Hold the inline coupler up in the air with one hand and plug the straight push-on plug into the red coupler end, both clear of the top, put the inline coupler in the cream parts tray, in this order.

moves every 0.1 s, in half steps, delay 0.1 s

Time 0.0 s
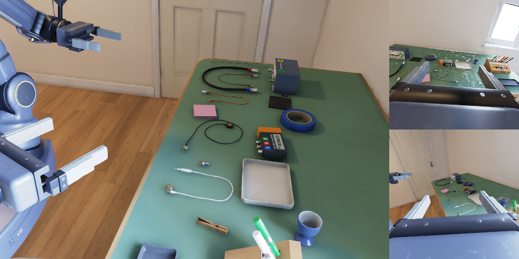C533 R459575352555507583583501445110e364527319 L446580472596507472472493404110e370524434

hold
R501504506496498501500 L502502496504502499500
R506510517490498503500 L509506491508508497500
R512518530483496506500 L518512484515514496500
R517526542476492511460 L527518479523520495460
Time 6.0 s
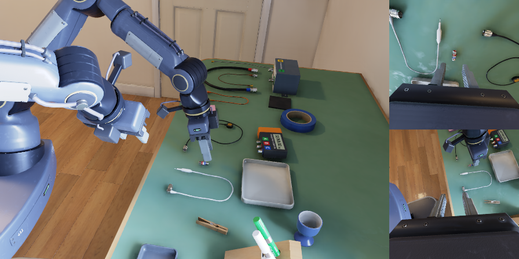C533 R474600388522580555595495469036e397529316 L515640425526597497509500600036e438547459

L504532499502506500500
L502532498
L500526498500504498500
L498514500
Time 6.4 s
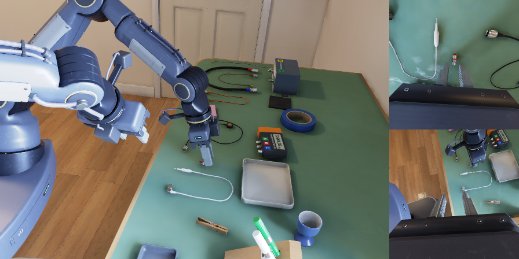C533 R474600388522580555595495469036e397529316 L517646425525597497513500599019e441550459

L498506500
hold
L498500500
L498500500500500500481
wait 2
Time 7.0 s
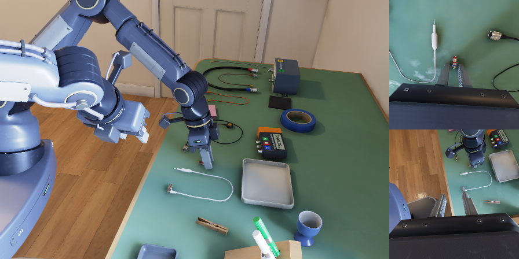C533 R474600388522580555595495469036e397529316 L517648425526596497514500599019e442550459

hold
hold
hold
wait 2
L498490502
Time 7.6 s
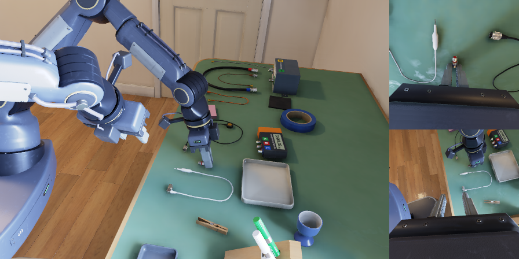C533 R474600388522580555595495469036e397529316 L517648425526597497514500599008e442550459

R499500504 L499478504498502500500
R506508519496500501500 L501462504492510501500
R516518536494498503500 L503450510488518500500
R527532560492498503500 L504448519486522502500
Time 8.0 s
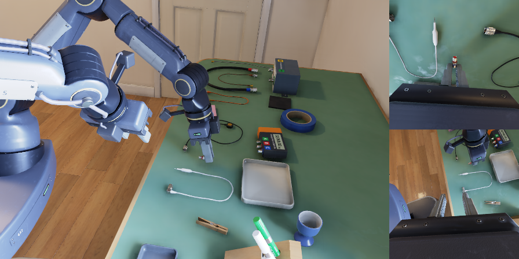C533 R475601390521582554595496470036e399530317 L517642425525596492519503598008e440549461

R535542575488496502500 L505448523482526502500
R538546585487496504500 L508454533480528501500
R538546585487496504500 L509462541480530501500
R538548585487498504500 L510468550480530501500
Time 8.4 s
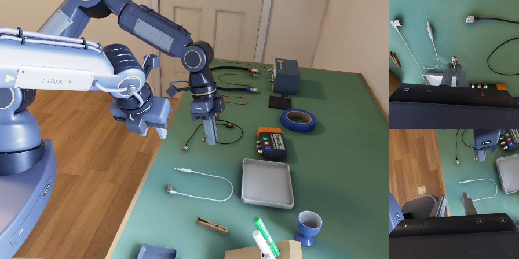C533 R483610406516587547596497473036e415533328 L518632432521594475537516591008e437550472

R540548586485496504500 L511470554480530501500
R540548586485496504500 L511470556480530501500
R540548584487496504500e563558593 L511472554482530502500
R537548577487498504500e555564588 L511472554482528502500
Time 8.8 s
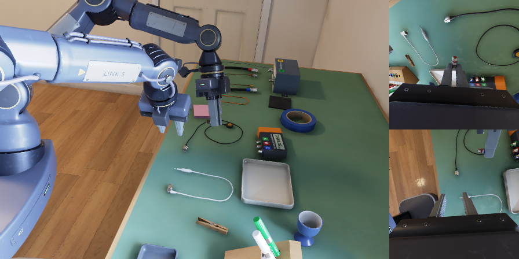C533 R492621425512592538597498476036e430542347 L521626444512589457556530578008e438558483

R534552569487496504500 L511472554480530501500
R523556555487496504500 L511472556480530501500
R517556538489496505500 L510474552482528502500
R511544524492498503500 L505478539488522502500
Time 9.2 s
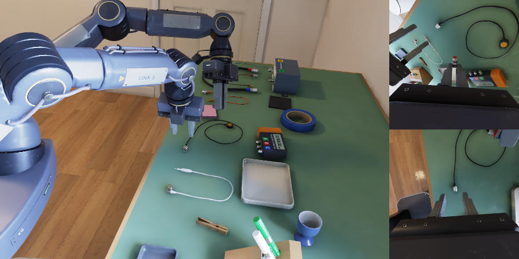C533 R498633439507596529598500479036e440556366 L524620456501582443570540559008e444569486

R506534515494498501500 L503484525492516501500
R501516506 L499492510496508501500
hold
L496498498
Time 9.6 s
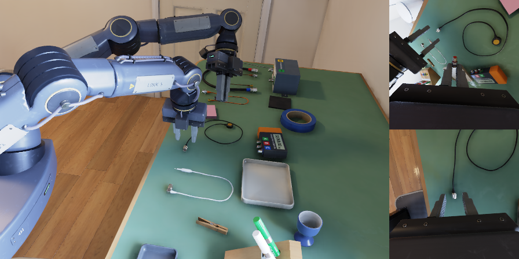C533 R500639442505597525598500480036e443563373 L525618461494578438575544549008e451579482

hold
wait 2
L497498496
R499498496 L495498493
hold
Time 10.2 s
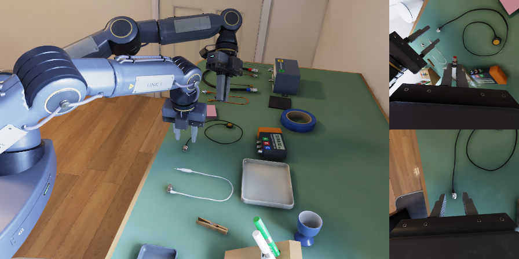C533 R500639442505597525598500480036e443563373 L525618461494579438575544549008e452580481

hold
hold
R498510500500500500483
R496522499
